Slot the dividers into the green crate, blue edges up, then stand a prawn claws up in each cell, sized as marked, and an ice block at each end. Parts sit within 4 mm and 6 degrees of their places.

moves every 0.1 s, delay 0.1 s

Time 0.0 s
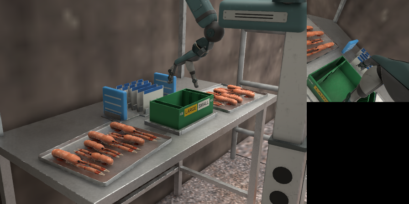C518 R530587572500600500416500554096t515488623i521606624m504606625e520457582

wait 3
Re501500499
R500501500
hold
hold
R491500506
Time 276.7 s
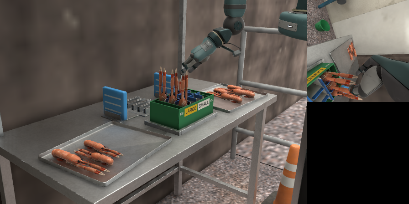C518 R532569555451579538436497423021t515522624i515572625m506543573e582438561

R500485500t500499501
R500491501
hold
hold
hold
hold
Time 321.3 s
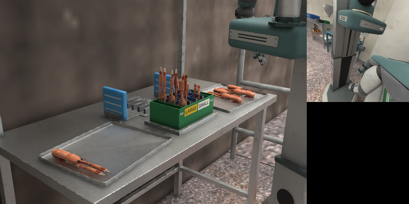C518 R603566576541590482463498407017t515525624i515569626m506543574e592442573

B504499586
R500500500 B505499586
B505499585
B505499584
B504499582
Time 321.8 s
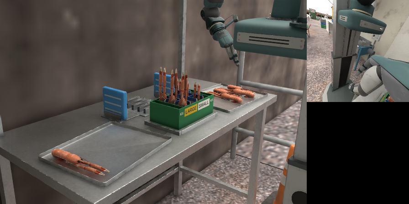C518 R576566570544590495494498400017t515525624i515569626m506543574e567442564

B504499578
B504499574
B504499570
B504499566
B504499561
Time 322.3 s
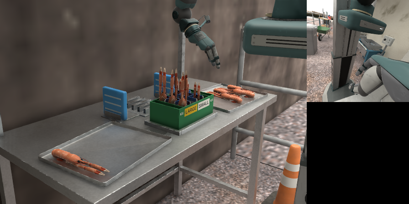C518 R555566559544590508522498402017t515525624i515569626m506543574e549442551

B504499555
B503499548
R501500501 B503499542
B502498534
R501500501500500500500 B502498527
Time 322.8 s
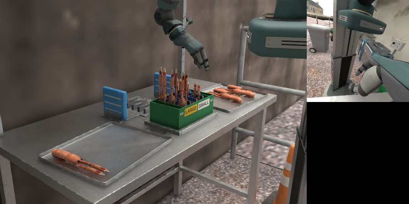C518 R543566548542590515539498408017t515525624i515569626m506543574e539442540

B501498519
R500500501 B501498512
R500500501
hold
hold
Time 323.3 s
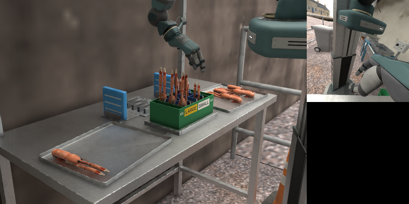C518 R540566545541590517544498410017t515525624i515569626m506543574e537442537

R504503509504506501500t500494500i500505500 B500500500
R507506519508513502500
R511509530512519503500
R513511536514524504500
R515512540516526503500
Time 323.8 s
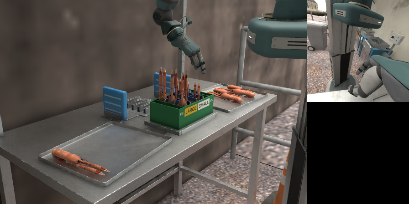C518 R544569555542589520523511403025t515519624i515574626m506543574e544442546

R515512541516527503500
R514513541516527503500
R514513542517527503500
R515514543517527503500
R515514544516527503500
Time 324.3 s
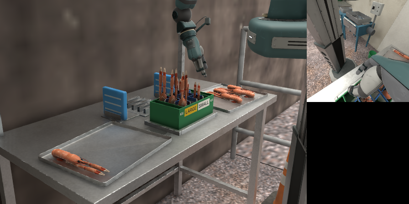C518 R553576578549584523473539412025t515519624i515574626m506543574e557444558

R515514545516527503500
R515514546516527503500
R515514546516527503500
R515514546516528503500
R514513544515528503500
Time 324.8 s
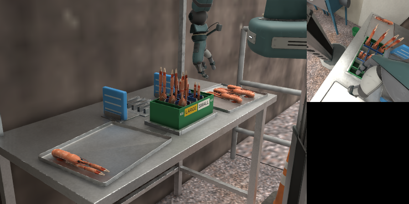C518 R562583602556580519434558452025t515519624i515574626m506543574e568450568

R513512540514528504500
R512510536513529504500
R511508532512529504500
R510508529510529505500
R509507527509529505500
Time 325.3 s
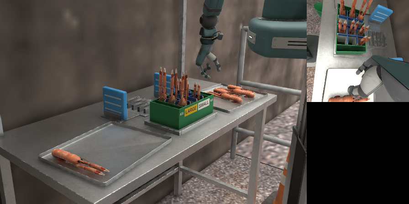C518 R570589622558581506419558507025t515519624i515574626m506543574e575457574

R509507526509530506500
R509506525509530507500
R510506524509529508500
R511507525509529508500
R511507526509529509500
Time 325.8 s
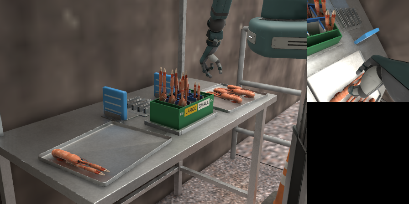C518 R574593635546588489432543559025t515519624i515574626m506543574e581462577

R511507525509529510500
R511506525509528511500
R512507524509528511500
R512507524509527512500
R512507524509527513500
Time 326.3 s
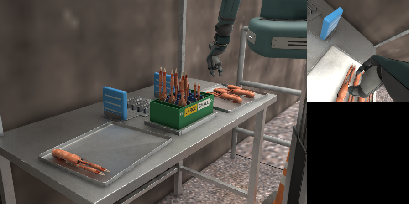C518 R580597649520597486467520592025t515519624i515574626m506543574e587469580

R512507524510527514500
R513507524510527515500
R513508523510526516500
R513508524510525516500
R513509524511524517500
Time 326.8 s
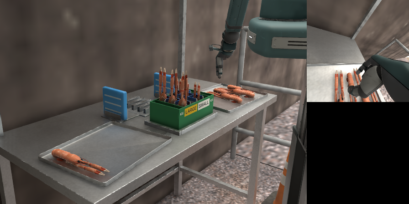C518 R585601663488599501513501599025t515519624i515574626m506543574e592478583

R513509523511524518500
R513510523511523519500
R513510523511523520500
R512510522511521520500
R511509521511519519500
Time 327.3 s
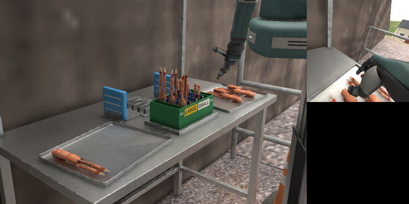C518 R590606677461587530555496583025t515519624i515574626m506543574e596493584

R510507517509514516500
R507505512507510511500
R504503506504505506500
hold
hold
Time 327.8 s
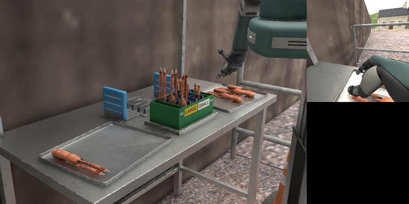C518 R593608684452573549571500571025t515519624i515574626m506543574e598502583

R501500500500500500500
R500501500t500501500i500499500
R499510499499499499500
R498519499
R498526499499499499500
R498526499498499499500
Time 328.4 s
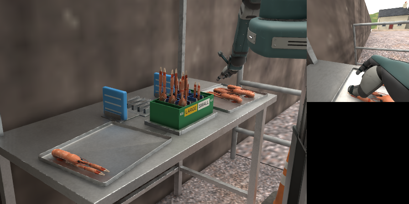C518 R593614684452574548570500571024t515520624i515574626m506543574e597510582

R499522498499499499500
R500517499
R500514499
R500512499
R501507500
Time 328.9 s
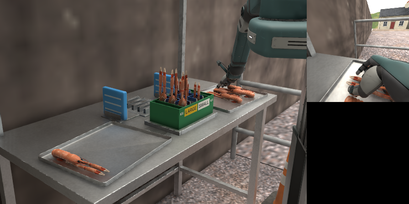C518 R592624683452575546569500572024t515520624i515574626m506543574e597521579

hold
hold
Rt500504500i500494500
hold
Ri500494500
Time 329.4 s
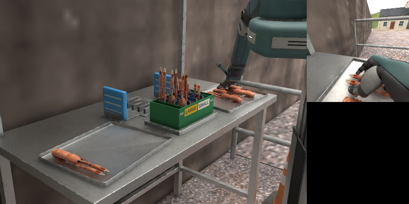C518 R593625683452575546569500572019t516522624i515570626m506543574e597522579

Rt500503501i500494500
Rt499500500i500498499
Rt500505499i501495498m500500499
Rt500509497i501491497m500500497
Rt501512497i501489497
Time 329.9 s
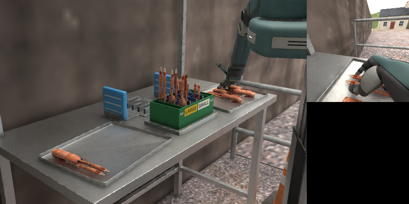C518 R593625683452575546569500572016t515524624i516566625m506544573e597522579

Rm500500497
Rt501510498m500500497
Rm500500497
Rm500500497
hold
Rm500500497
R500496500
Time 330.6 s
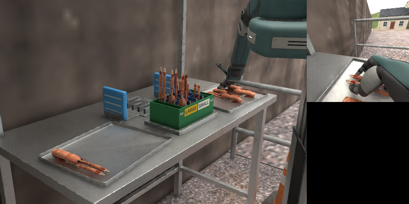C518 R593625683452575546569500572015t515525624i515566625m507544567e597522579

R500492500m500500497
R501484500499500499500
R501475500499499499500
R501466498499498498500m500501499
R501460494498497496500
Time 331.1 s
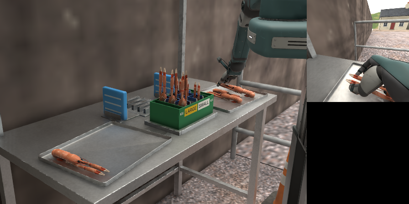C518 R593615683453576545569499573015t515525624i515566625m507544563e598508582

R500458489497494492500
R499460483495491489500
R498465476493487485500
R497471472492483482500
R496477469491480480500
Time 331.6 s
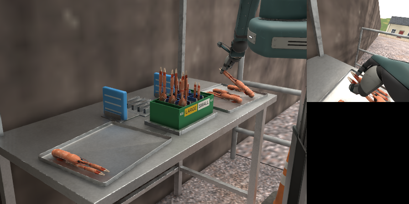C518 R594596672465589530553493585015t516525624i515566625m507545563e598479583

R495481467490479479500
R496483467491478479500
R498484468491477480500
R502484469492476480500
R508484471494476479500
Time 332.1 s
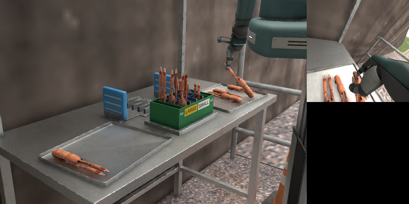C518 R594587654494600507511494599015t516525624i515565625m507545563e596460577

R517482475496478480500
R524479480498480481500
R529475488499484483500
R531471494500489486500
R524467500500493491500
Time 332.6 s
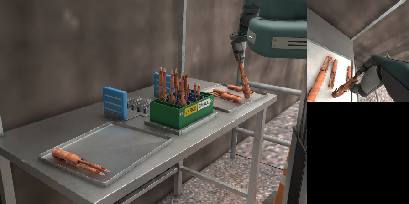C518 R608575645525597507477499597015t516525624i515565625m507545563e601447570

R513465503500497495500
R496465503500498499500
R480466502500497501500
R465469499500495502500
R455473494499494502500
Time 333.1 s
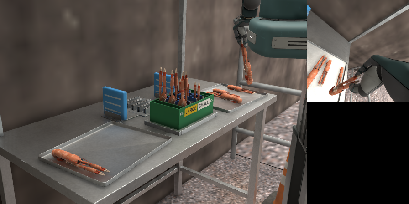C518 R603557646527596509470499595015t516525624i515565625m507545563e597435561

R451476491499493502500
R450477488499493502500
R451478485499493503500
R451478483499493503500
R451478481499493503500
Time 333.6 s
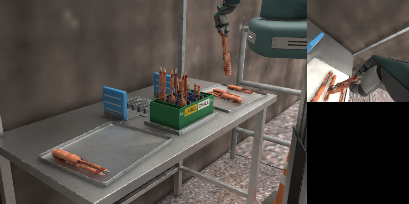C518 R577544639522597511458499591015t516525624i515565625m507545563e587426551

R451479478499493503500
R452480475498493502500
R454479473498493502500
R456479471499493502500
R457480468499492502500
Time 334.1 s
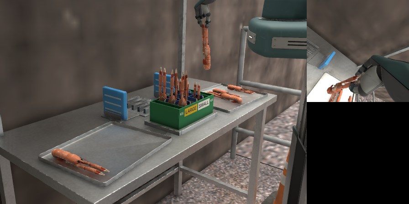C518 R552533626517598512446499584015t516525624i515565625m507545563e581418538

R458481466498492502500
R459481464498493502500
R462481462498493502500
R464482459498492502500
R466483457498492502500
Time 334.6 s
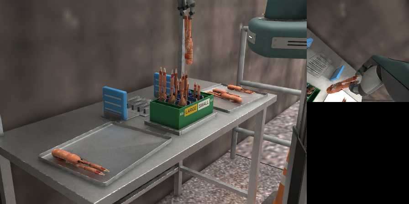C518 R532523607512599511434499576015t516525624i515565625m507545563e580412523

R468484456497493502500
R472485458497493502500t500511498i502490498
R477487460498493502500
R482490467498494501500
R487493474498496501500
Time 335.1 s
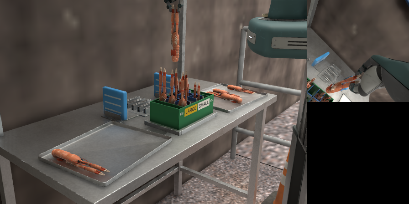C518 R519516586508599509425500567014t515526624i516566625m507545563e583409511

R491495484499497501500
R494497490
hold
R499500498499500500500
hold
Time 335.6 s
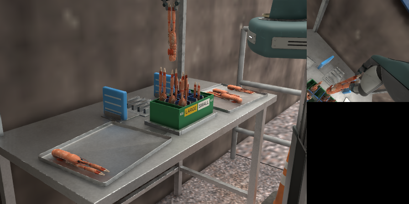C518 R517514581507599508424500565014t515526624i516566625m507545563e585409508

hold
R500500500500501501500
R500501500
R500506500499503502500
R500512500499504502500
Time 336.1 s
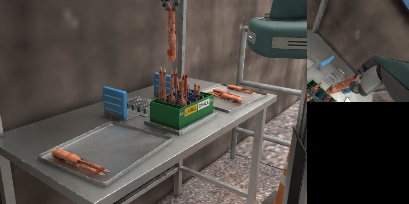C518 R517516581505600507425499566014t515526624i516566625m507545563e584409509

R500520500499503502500
R500528500499503502500
R500536500
R500539500t502510497
R500538500
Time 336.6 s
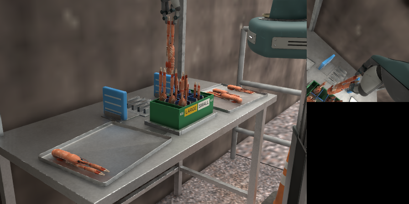C518 R517532581503600505428498569014t515526624i516566625m507545563e576412518

R500534500
R501528499
R501521499
R500513500
R500507500
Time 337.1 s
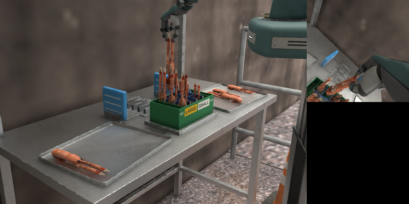C518 R517545581503600506428498569014t516526624i516566625m507545563e568417527

R500503500
hold
hold
hold
R500502500
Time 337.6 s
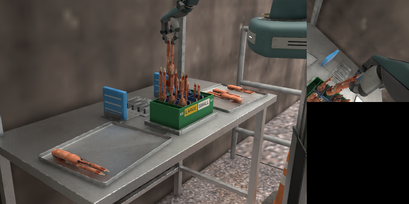C518 R516546581503600506428498569014t516526624i516566625m507545563e567417528

R500505501
R499510502
R499516503
R499524502500501500500
R499531502
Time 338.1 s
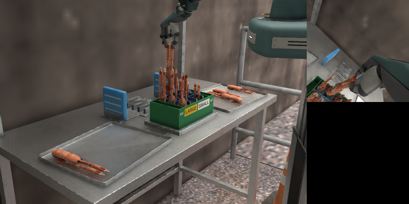C518 R516554581503600505428498570014t516526624i516566625m507545563e563422534

R500537501
R500539500
R500534500
R500526500
R501518499
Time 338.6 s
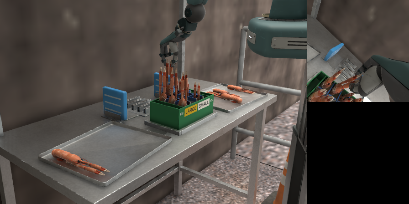C518 R516572582503600505428498570014t516526624i516566625m507545563e552434545

R500512499
R500505500
hold
R500500500
hold
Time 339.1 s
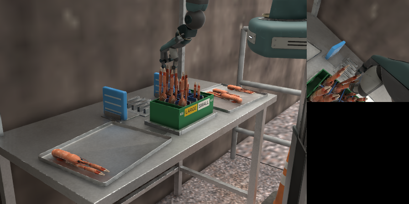C518 R516575582503600505428498570014t516526624i516566625m507545563e551437547

R500499500500500500500
R500500500
hold
hold
hold
R500498500
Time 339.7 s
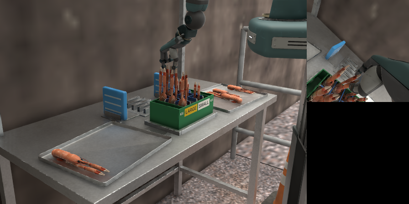C518 R516576582503600505428498570014t516526624i516566625m507545563e551437547

R500495500
R500495500
R501496500
R501498501
hold
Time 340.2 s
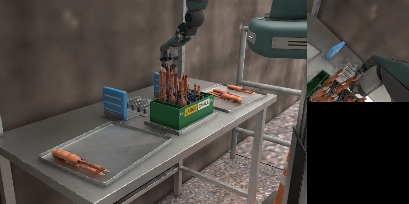C518 R516574582503600505428498570014t516526624i516566625m507545563e552436546

R500502501
R501504501
R501504501
R500504500
R500502500
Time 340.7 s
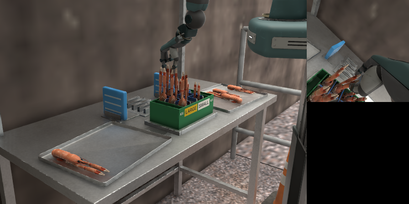C518 R516576582503600505429498570014t516526624i516566625m507545563e551437547

hold
hold
R500501500
hold
R500501500
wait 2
R501501496501500501500
R501501493501500503500t500507499i500492498
R500501494501500502500t500502500i500497500
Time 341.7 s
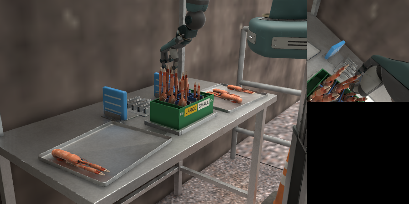C518 R516576581502600506429497570014t516526623i516566625m507545563e550438547

Rt500499500i500501500
Rt500497500i501503500
Rt500496500i500504500
Ri500503500
Rt500499500i500504500m500500501
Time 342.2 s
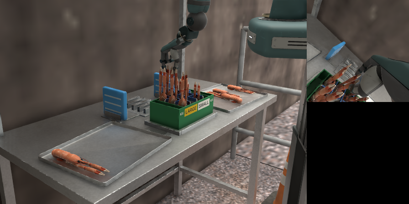C518 R516576580500600507429495570020t516522624i515569625m507545563e550438547

Rm500499505
R500499500m500500506
R500493500t500499501m500500506
R500487500m500500506
R500481500
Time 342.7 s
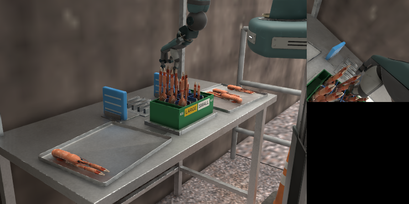C518 R516574580500600507429495570023t516521624i516573625m507544570e551436546

R500478500m499500503
R500480500
R500485500m500500501
R500492500
R500497500
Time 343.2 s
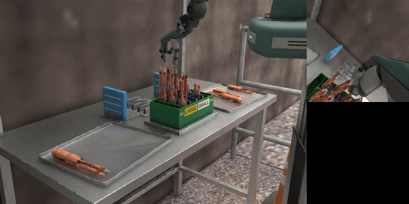C518 R516565580500600507429495570023t516520625i516573625m506544574e556429540

hold
hold
hold
hold
hold
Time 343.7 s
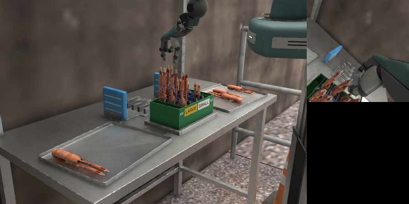C518 R516564580500600507429495570023t516520625i516573625m506544574e556429540

hold
hold
hold
hold
hold
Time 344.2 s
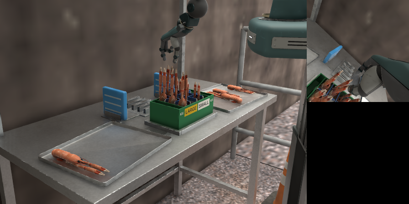C518 R516564580500600507429495570023t516520625i516573625m506544574e556429540

R504500512499504501500t499501500
R508501525498509503500
R513502537498514504500
R517502545498516505500
R522501548498517505500
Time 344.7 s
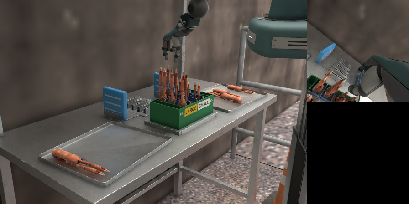C518 R520565592497600505440494580022t515521625i516573625m506544574e559431546

R526501549498518505500
R529501548498517505500
R531501547499517505500
R534501545499517505500
R536501543499517505500
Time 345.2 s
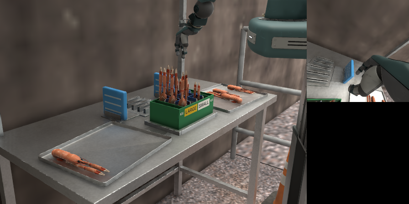C518 R533566617488599503470494595022t515521625i516573625m506544574e568436557

R538500541499516505500
R540500539500516505500
R542500537500516505500
R544500534500515505500
R546500532500515505500
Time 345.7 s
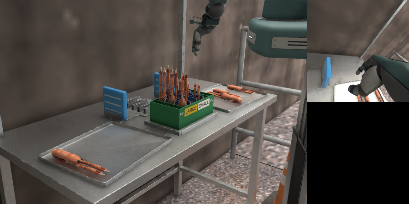C518 R553566638480598506500494600022t515521625i516573625m506544574e579441564

R547500531500515505500
R548499529501515505500
R549499527501515505500
R550499524501514504500
R551500522501514504500
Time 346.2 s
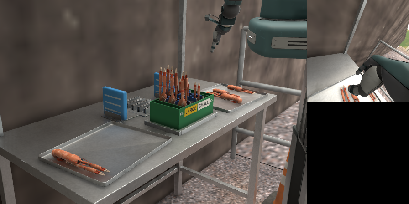C518 R578565654473596513529495596022t515521625i516573625m506544574e591445569

R552501520501514505500
R552502518501514505500
R552505516501514504500
R552509515502513504500
R550516514502513504500
